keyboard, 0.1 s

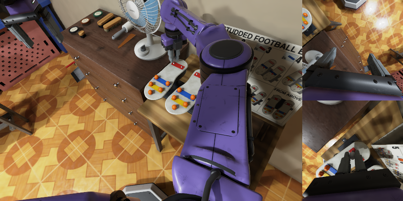R 43 493 556, 0 100 0, 94 0 35, 17. L -383 264 442, 0 100 0, -100 0 -10, 94. Base. Camera 681, -10 83 55, 99 13 0

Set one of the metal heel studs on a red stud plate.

R> f3 x17
